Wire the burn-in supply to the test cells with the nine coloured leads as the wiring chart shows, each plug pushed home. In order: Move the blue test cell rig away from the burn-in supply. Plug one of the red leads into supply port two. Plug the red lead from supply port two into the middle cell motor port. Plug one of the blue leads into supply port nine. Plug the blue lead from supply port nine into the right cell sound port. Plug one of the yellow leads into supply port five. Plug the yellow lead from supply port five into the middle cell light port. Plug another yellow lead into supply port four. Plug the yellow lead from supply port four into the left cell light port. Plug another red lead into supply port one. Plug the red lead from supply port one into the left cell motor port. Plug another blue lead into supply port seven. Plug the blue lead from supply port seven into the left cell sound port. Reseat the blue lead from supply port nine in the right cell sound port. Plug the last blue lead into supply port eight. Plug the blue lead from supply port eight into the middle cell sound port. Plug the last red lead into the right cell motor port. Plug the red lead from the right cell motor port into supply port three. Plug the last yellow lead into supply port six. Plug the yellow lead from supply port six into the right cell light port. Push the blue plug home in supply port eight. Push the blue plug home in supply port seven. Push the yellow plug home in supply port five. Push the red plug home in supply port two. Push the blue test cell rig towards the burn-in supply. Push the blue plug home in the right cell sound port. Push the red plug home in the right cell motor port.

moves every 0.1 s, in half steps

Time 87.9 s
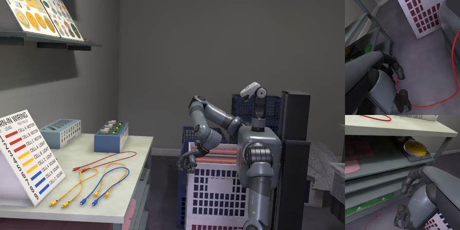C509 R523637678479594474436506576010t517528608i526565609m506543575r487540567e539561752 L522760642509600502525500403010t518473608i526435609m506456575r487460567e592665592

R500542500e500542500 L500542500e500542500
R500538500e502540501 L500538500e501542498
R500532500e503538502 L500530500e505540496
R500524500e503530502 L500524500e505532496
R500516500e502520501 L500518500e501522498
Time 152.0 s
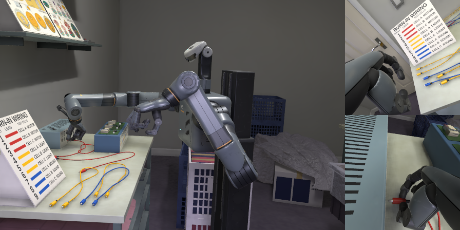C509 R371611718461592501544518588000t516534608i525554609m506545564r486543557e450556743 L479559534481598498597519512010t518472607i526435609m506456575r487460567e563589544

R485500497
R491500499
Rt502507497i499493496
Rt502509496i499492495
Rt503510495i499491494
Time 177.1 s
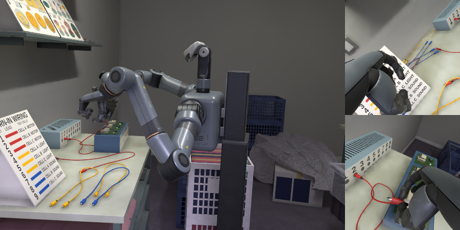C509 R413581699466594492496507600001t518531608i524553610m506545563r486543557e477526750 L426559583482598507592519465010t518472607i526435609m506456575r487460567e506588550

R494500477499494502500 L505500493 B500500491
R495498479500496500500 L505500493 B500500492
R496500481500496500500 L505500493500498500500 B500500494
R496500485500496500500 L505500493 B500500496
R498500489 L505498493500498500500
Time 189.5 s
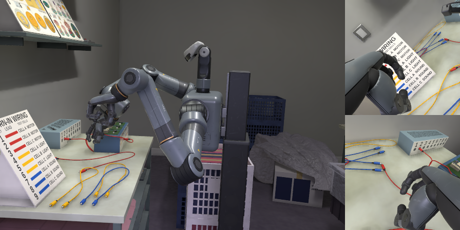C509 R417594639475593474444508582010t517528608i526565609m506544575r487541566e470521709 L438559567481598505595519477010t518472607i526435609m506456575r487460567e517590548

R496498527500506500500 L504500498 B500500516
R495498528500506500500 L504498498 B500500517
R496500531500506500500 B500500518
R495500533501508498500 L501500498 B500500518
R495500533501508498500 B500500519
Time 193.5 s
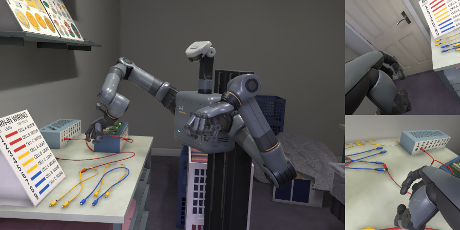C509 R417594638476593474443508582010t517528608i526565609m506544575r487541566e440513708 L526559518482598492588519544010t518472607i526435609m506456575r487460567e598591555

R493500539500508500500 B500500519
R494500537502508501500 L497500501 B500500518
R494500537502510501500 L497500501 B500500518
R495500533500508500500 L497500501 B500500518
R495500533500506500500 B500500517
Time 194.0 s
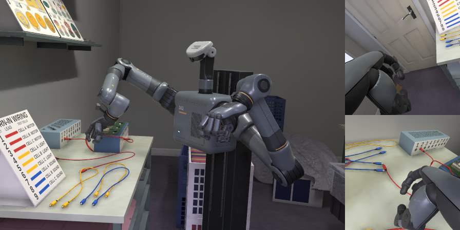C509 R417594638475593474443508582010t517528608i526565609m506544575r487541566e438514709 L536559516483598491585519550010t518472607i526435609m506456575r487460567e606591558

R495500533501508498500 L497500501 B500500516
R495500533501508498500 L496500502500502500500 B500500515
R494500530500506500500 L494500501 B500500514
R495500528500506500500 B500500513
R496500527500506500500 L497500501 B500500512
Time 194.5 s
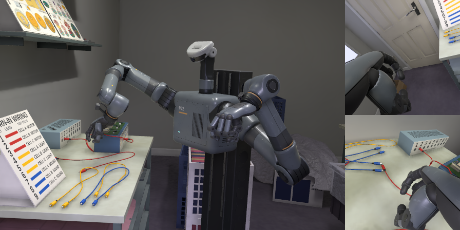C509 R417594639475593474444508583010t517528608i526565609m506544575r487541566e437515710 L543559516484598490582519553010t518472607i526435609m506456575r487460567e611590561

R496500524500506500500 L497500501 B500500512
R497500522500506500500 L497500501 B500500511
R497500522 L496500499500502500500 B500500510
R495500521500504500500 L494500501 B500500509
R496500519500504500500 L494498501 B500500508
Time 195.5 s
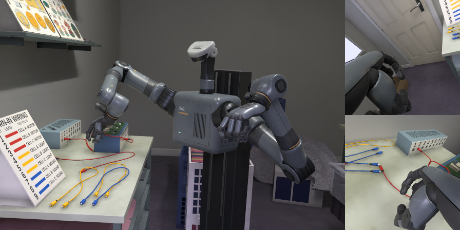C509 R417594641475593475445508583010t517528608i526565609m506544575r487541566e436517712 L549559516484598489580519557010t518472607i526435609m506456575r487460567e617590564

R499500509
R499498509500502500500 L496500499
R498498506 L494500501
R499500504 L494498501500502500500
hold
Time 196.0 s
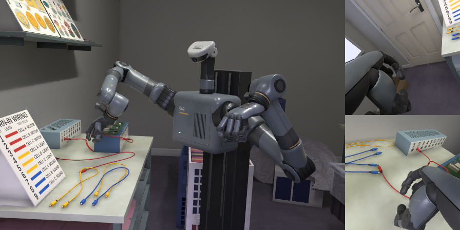C509 R417594642475593475446508584010t517528608i526565609m506544575r487541566e436517713 L548559516484598489580519556010t518472607i526435609m506456575r487460567e617589564

hold
hold
R502472487500498500500
R505444467500494500500
R511436435500486500500
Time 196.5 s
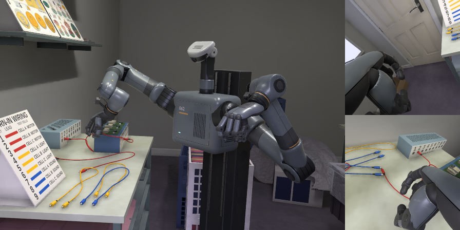C509 R417586638475593474443508582010t517528608i526565609m506544575r487541566e436516712 L548559516484598489580519556010t518472607i526435609m506456575r487460567e617589564

R516442402501480498500
R520456383501476498500
R521472374500476500500e501474396
R522484372500474500500e506480392
R522492372500474500500 L502498501
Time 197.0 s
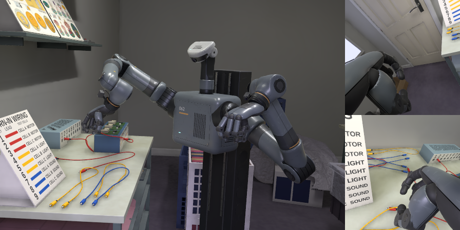C509 R423577605482594471426507567010t517528608i526565609m506544575r487541566e436509687 L548559516484598489580519556010t518472607i526435609m506456575r487460567e617589564

R522504372500474500500
R521512374500474500500
R521520377498474499500 L498500499
R521528377498476499500
R522540379499476502500
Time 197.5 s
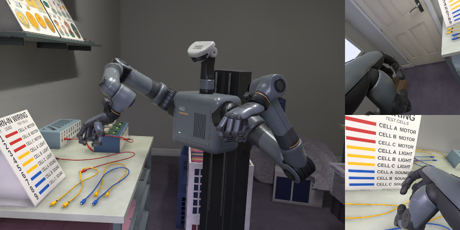C509 R430582570490595469413507549010t517528608i526565609m506544575r487541566e440514659 L548559516484598489580519556010t518472607i526435609m506456575r487460567e617589564

R521548384499476502500
R518560389500478500500
R515574396499480502500
R513588414497484501500
R509596431497488501500
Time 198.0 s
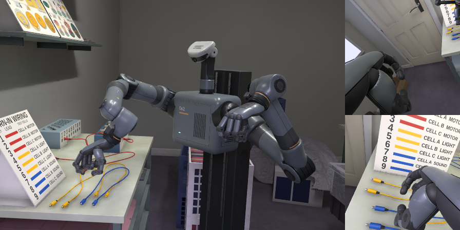C509 R435601543496595469406507533010t517528608i526565609m506544575r487541566e451530636 L548559516484598489580519556010t518472607i526435609m506456575r487460567e617589564

R503584456
R499564477499496502500
R496534492
hold
R499500502497500501500
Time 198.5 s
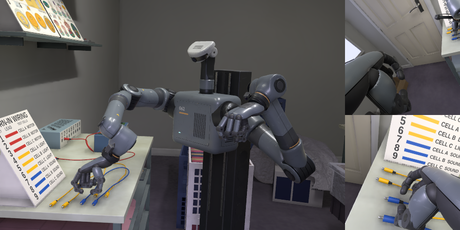C509 R435613538497595468405507530010t517528608i526565609m506544575r487541566e456540630 L548559516484598489580519556010t518472607i526435609m506456575r487460567e617589564

hold
hold
R491516492
R485530487500498500500
R491532489
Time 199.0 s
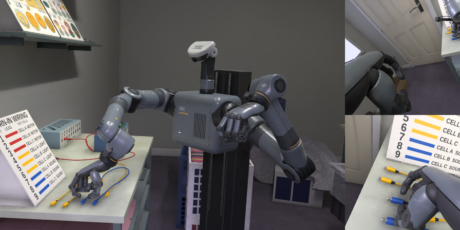C509 R433617536497595468405507530010t517528608i526565609m506544575r487541566e456543629 L548559516484598489580519556010t518472607i526435609m506456575r487460567e617589564

R496526495 L500500500
hold
R501508503
hold
Rt499505500i499494500
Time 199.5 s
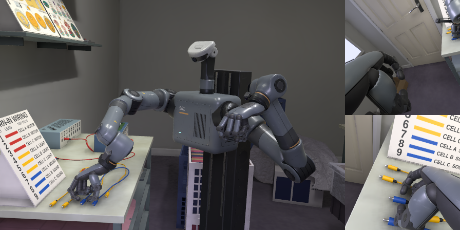C509 R433618536497594467405508529010t518528608i526565609m506544575r487541566e457545628 L548559516484598489580519556010t518472607i526435609m506456575r487460567e617589564

hold
hold
Ri499494500
Rt499501500i499494500
Rt499502500
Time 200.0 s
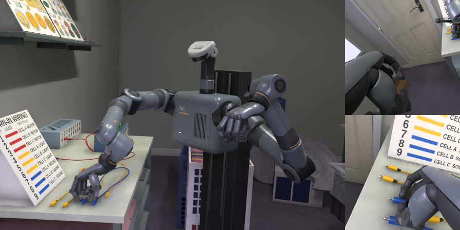C509 R433618536497594467405508529001t518532608i525555610m506544575r487541566e457545628 L548559516484598489580519556010t518472607i526435609m506456575r487460567e617589564

Rt499503500i499494499
Rt499500500i500499499
Rt500502499i500497498m500500499
Rt500504498i500496497m500500497r500500497
Rt500504498
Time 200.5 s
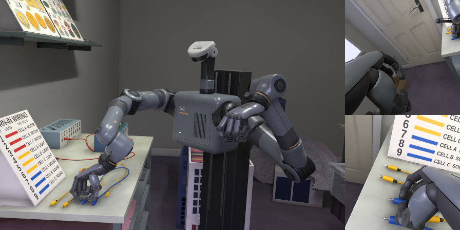C509 R433618536497594467405508529000t518532608i525554610m506544573r487541565e457545628 L548559516484598489580519556010t518472607i526435609m506456575r487460567e617589564

Rt500505498i500495497m500500497r500500497
Rm500500497r500500497
Rm500500497r500500497
Rm500500497
R496506502m500500497r500500497
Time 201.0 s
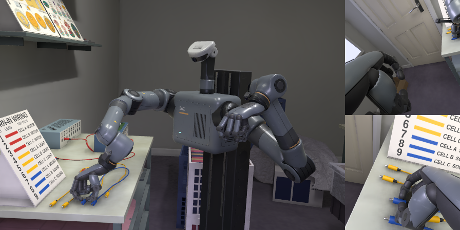C509 R433618536497594467405508529000t518532608i525554609m506544568r487541561e457545628 L548559516484598489580519556010t518472607i526435609m506456575r487460567e617589564

R491504503
R485502504m500500497r500501498
R483500503
R486498503t500502499i500497499m500500499
R492498502t501500500i500499500m500500502r500499501 L499500502
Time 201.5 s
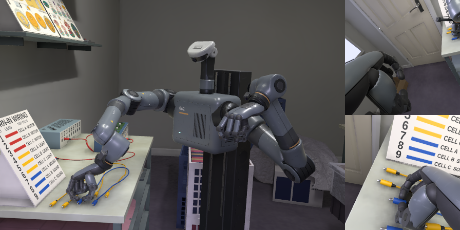C509 R429618536497595467405507529000t518532608i525554610m506544565r487541558e456545629 L548559516484598489580519556010t518472607i526435609m506456575r487460567e617589564

Rt500499500i500501500m500500502
Rt500498500i500502500
Rt500497500i500503500
Rt500496500i500504500
Rt500496500i501507500m500500504r500500503
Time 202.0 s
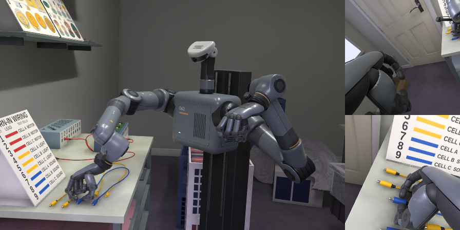C509 R429618536497594467405507529007t518528608i525559610m506544568r487540560e456545629 L548559516484598489580519556010t518472607i526435609m506456575r487460567e617589564

Rt500499500i501506499m500500506r500500505
Rt499501500m500500506r500500506
Rm500500504
R502502501
R501506503r500500501
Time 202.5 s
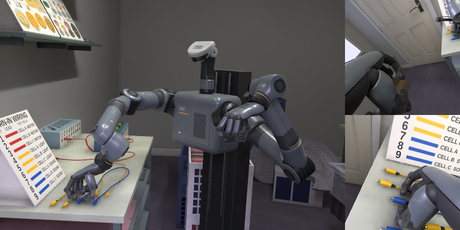C509 R429619537497594467405507529008t517529608i525563609m506544574r487540566e456545629 L548559516484598489580519556010t518472607i526435609m506456575r487460567e617589564

R499506504t500505500i499495500m500500501r500500501
hold
hold
Rt500503500i499495500
Ri499495500
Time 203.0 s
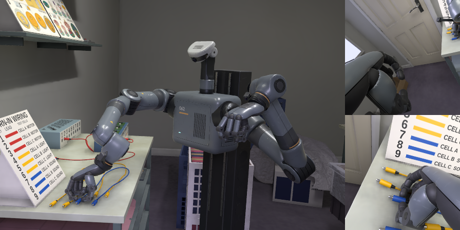C509 R429619537497594467405507529000t517534608i525557609m506543575r487540567e455545629 L548559516484598489580519556010t518472607i526435609m506456575r487460567e617589564

Rt500498500i500499500
Rt501502498i500497498m500500499r500500499
Rt501505497i500496497m500500497r500500497
hold
Rm500500497r500500497
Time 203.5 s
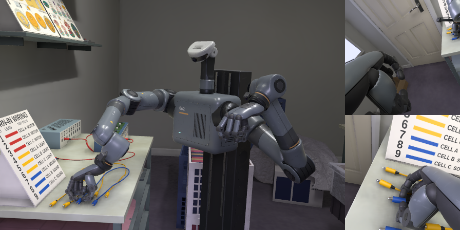C509 R429619537497594467405507529000t517534607i525556609m506544572r487540564e455545629 L548559516484598489580519556010t518472607i526435609m506456575r487460567e617589564

Rt501504499m500500497r500500497
Rm500500497r500500497
Rm500500497r500500497
Rt501507497i499493496m500500497r500501498
Rt502511495i499489494m500500497r500501498
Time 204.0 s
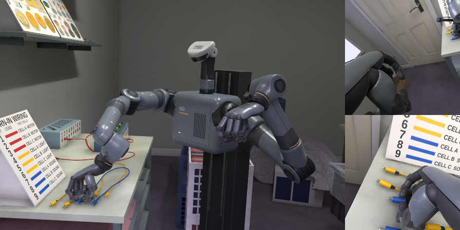C509 R429619537497594467405507529000t517534607i525556609m506544568r487541560e455545629 L548559516484598489580519556010t518472607i526435609m506456575r487460567e617589564

Rt502513494i499488493m500500497r500501498
Ri499488493r500501498
R500494500t502509496i499491495m500501498r500501498
R500484500t502506498i499494497m500501498r500501498
R499468504
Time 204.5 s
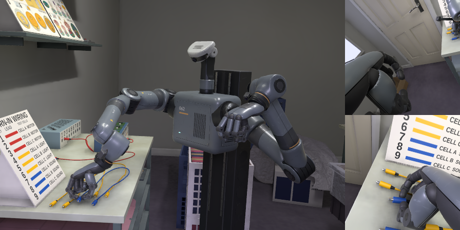C509 R429617537497594467405507529000t516535607i525555609m506545564r486542557e455544630 L548559516484598489580519556010t518472607i526435609m506456575r487460567e617589564

R495452511
R484438530500504500500
R471426560500510500500
R460428584500512500500i499493496
R451438600501514498500t503508496i500492495
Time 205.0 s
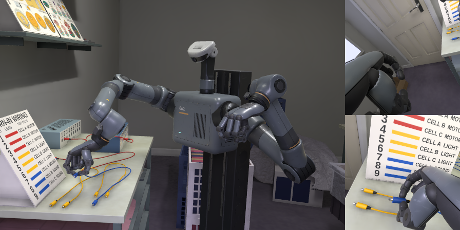C509 R422599552494594467407507536000t516535607i525555609m506545564r486543556e446530641 L548559516484598490580519556010t518472607i526435609m506456575r487460567e617589564

R448450608501516498500t503509496i499491495e455444588
R448458612501516498500t503511495i499490494e461450592
R448464615501516498500t503512495i499488493e465460597
R449470618501518498500t503513494i499487492e471468599
R450474619501518498500
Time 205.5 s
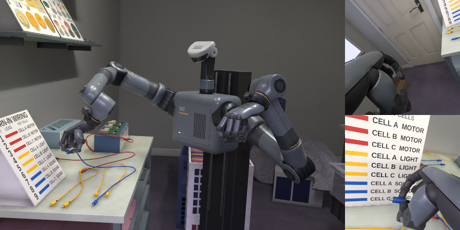C509 R408589582490594468413508550000t516535608i525555610m506545564r486543556e435518667 L548559516484598490580519556010t518472607i526435609m506456575r487460567e617589564

R451476617501518498500
R452480620502518497500
R454480621501518498500
R455482622501518498500
R456484625501518498500
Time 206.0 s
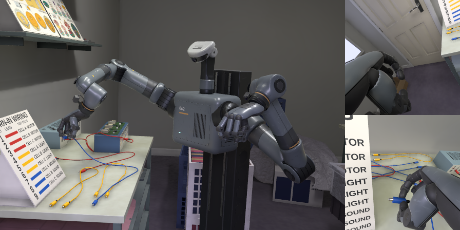C509 R396583615486594469423509563000t515535608i525555610m506545564r486543556e433515695 L548559516484598490580519556010t518472607i526435609m506456575r487460567e617589564

R456486625501518498500
R459486624501518498500e524510596
R461488624501520498500e529514595
R464488623499518497500e533522590
R464490623501518498500
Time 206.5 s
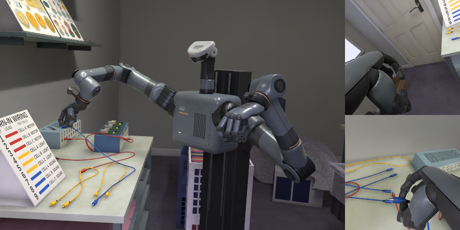C509 R385580648483594471434511575000t515535608i525555610m506545564r486543556e439519723 L548559516484598490580519556010t518472607i526435609m506456575r487460567e617589564

R466492624500520500500 L500500500
R467492626500520500500
R470494625501518498500t504511495i499489493
R473494625501518498500t504512494i499488492
R473494625498520499500t503511495i499489493
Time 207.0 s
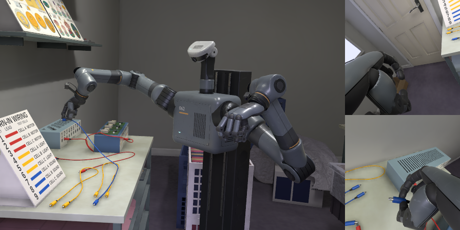C509 R376578683479594474449512585000t516535608i525555609m506545564r486543556e451529742 L548559516484598490580519556010t518472607i526435609m506456575r487460567e617589564

R474496627498520499500t503507496i500493495m500500499e546540546
R477498625500520500500t503506497i500494496
R479498623500520500500i500493496
R480498625501520498500i499494496
R484500627500520500500e536518522
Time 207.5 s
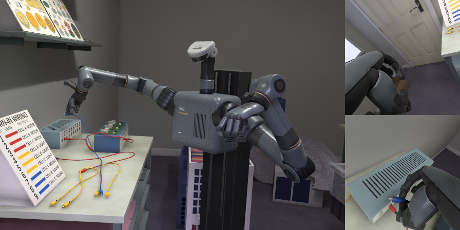C509 R369577717475594477466513593000t516535607i525555609m506545563r486543556e463537752 L548559516484598489580519556010t518472607i526435609m506456575r487460567e617589564

R485502628500520500500t502507497i500493496e529520518
R485502628500520500500e523518513
R488502627500520500500e518512510
R492504625500522500500t502508496i499492495e513506506
R496506626500522500500t502509496i499491495e507504505
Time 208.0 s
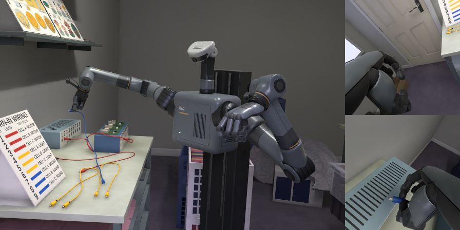C509 R365578752471594482484514598000t516535607i525555609m506545563r486543556e469541756 L548559516484598489580519556010t518472607i526435609m506456575r487460567e617589564

R500508628500522500500t502511495i499490494e508502503
R501510626499522502500
R506514625499524502500t503513494i499488492
R510516623499526502500e488502497
R524524618500528500500e492504497
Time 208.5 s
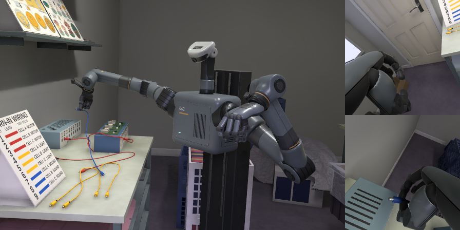C509 R367582787468594487507516598000t516535607i525555609m506545563r486543556e469541755 L548559516484598489580519556010t518472607i526435609m506456575r487460567e617589564

R539536606500532500500e502508501
R551548559500530500500e524518511
R559556485499522502500e553516522
R554562442502512501500t503511495i499489493e560492519
R537566438502506501500t503510495i499490494e538474509 L502502497
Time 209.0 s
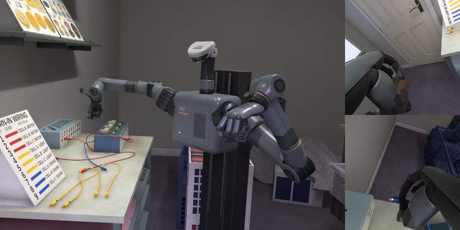C509 R380596791465594494526516595000t516535607i525555609m506545563r486543556e477543759 L548559516484598489580519556010t518472607i526435609m506456575r487460567e617589564

R519568455t503511495i499489493e510468500
R506566480t503512494i499488492e492472494
R501548496t504513494e483480493
R501520503 L499498502
Rt504511495i499489493
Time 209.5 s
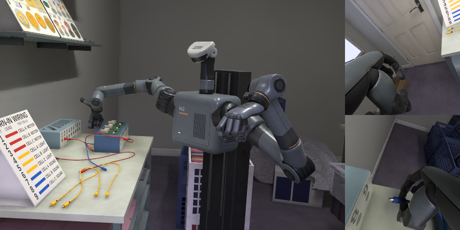C509 R382609787465593493527517595000t515535607i525555609m506545563r486543556e477537758 L548559516484598489580519556010t518472607i526435609m506456575r487460567e617589564

Rt503507497i500492496
Rt503505497i500494496
hold
hold
R499500497
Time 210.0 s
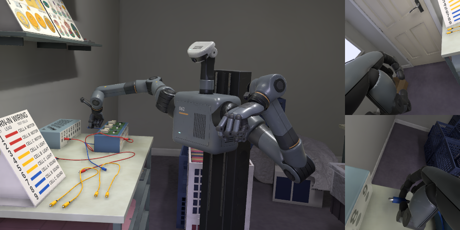C509 R382608787465593493527517595000t516535607i525555609m506545563r486543556e477537758 L548559516484598489580519556010t518472607i526435609m506456575r487460567e617589564

hold
hold
hold
hold
hold
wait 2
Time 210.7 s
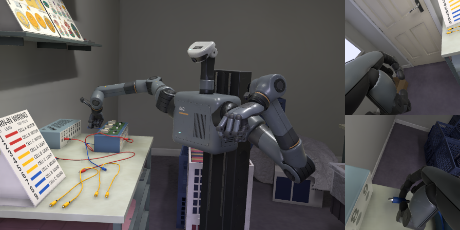C509 R382608787465593493527517595000t516535607i525555609m506545563r486543556e477537758 L548559516484598489580519556010t518472607i526435609m506456575r487460567e617589564

R490506500500506500500t502507498i500493496m500500501
R477510501501512503500t502510496i499491494
R468514497501514503500 L500500500
R467514499501514503500
R471508500t503511495i499489493
